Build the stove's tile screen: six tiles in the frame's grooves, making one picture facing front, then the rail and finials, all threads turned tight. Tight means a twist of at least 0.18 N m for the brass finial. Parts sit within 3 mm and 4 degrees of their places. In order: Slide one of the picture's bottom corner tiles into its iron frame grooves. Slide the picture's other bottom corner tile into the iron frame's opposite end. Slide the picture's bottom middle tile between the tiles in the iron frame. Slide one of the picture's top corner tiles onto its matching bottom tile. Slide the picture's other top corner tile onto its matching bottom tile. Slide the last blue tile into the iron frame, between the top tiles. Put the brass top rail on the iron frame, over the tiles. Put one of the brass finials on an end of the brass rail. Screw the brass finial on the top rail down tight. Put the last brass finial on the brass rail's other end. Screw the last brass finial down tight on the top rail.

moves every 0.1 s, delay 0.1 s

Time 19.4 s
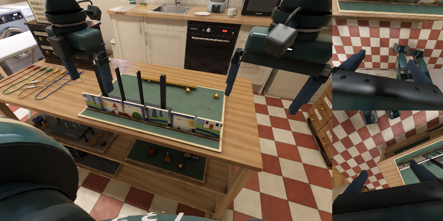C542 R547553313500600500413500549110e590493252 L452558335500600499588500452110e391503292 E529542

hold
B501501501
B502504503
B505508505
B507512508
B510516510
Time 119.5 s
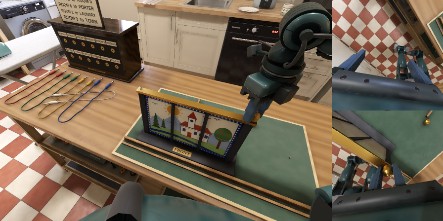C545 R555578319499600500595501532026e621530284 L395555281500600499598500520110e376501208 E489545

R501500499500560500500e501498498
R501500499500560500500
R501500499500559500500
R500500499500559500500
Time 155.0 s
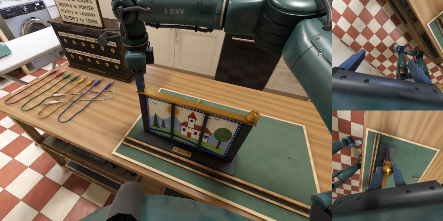C545 R480578352499600501493499600026e548520320 L395555281500600499598500520110e376501208 E489545

R500500500500558500500
R500500500500558500500
R500500500500558500500e498491497
R500501500500559500500
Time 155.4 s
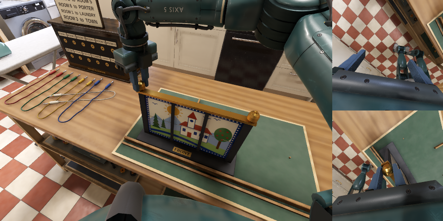C545 R480578352499600500578500563026e547518319 L395555281500600499598500520110e376501209 E489545

R500501500500559500500
R500501500500558500500
R501501500500558500500
R501501500500558500500
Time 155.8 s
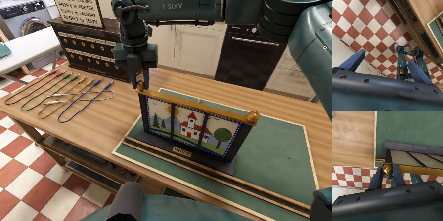C545 R480578352499600500598501483026e546515318 L395555281500600499598500520110e376501209 E489545

R501501500500559500500e497490496
R500501500500559500500
R500501500500555500500
R501501500500534500500
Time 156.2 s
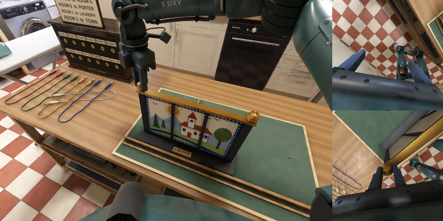C545 R480578352499600500551501414026e545511316 L395555281500600499598500520110e376501209 E489545

R501501500500513500500
hold
hold
R500500500500490500510
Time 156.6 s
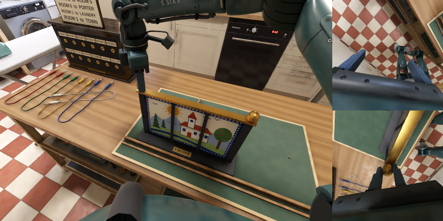C545 R480578352499600500522501403026e545510316 L395555281500600499598500520110e376501209 E489545

R500499500500479500509
R500499500500463500500
R500499500500450500500
R500500500500443500500
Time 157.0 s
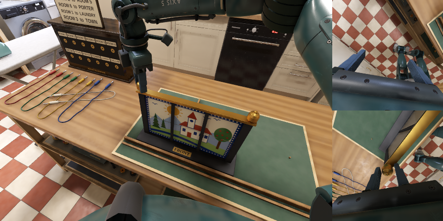C545 R480577352499600500550501413035e545511316 L395555281500600499598500520110e376501209 E489545

R500500501500442501500
R500500500500442500500e502506502
R500500500500442500500
R499500500500442500500
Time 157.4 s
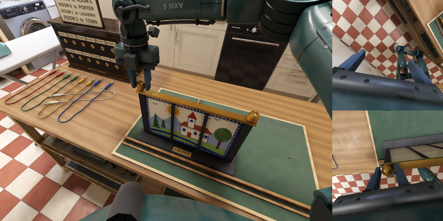C545 R480577352499600500598501480035e547515318 L395555281500600499598500520110e376501208 E489545

R500500500500442500500
R500500500500442500500
R500500500500441500500
R499500500500441501500
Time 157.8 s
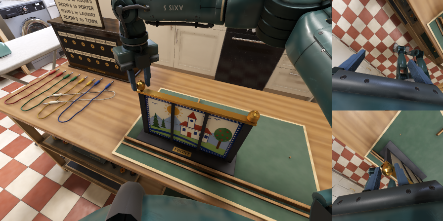C545 R480577352499600500580500560035e547518319 L395555281500600499598500520110e376501208 E489545

R499500500500442501500e502503501
R500500499500442500500
R500500499501442500500
R500500500500441500500
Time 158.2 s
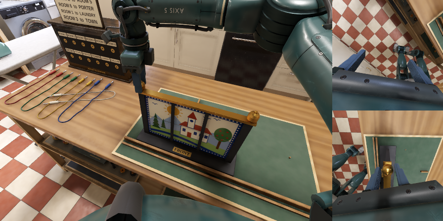C545 R480577352499600500506500600035e548520320 L395555281500600499598500520110e376501208 E489545

R500500501500442500500
R500500500500442500500
R500500500500442500500
R500500500500441500500
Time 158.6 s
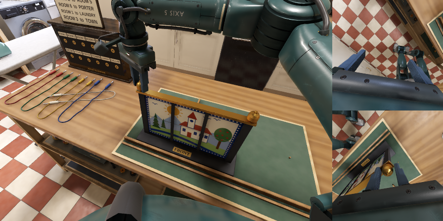C545 R480577352499600500429499570035e548523320 L395555281500600499598500520110e376501208 E489545

R500501500500442500500
R500500500500442500500
R501500500500446500500e501500500
R501500500500465500500
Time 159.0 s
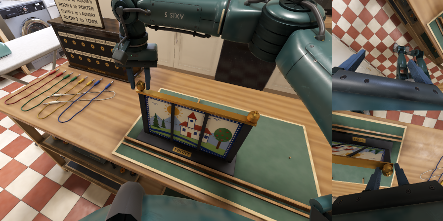C545 R480578352499600500400499492035e548526321 L395555281500600499598500520110e376501208 E489545

hold
R499500500500498500500
hold
R500500500500502500465
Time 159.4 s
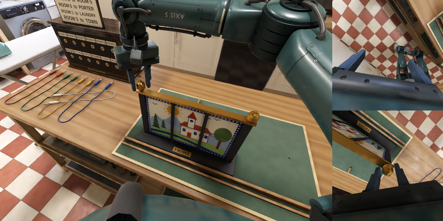C545 R480578352499600500408499462035e548525321 L395555281500600499598500520110e376501208 E489545

R500500500500509500500
R500500500500519500500
R500500500500534500500
R500500500500548500500
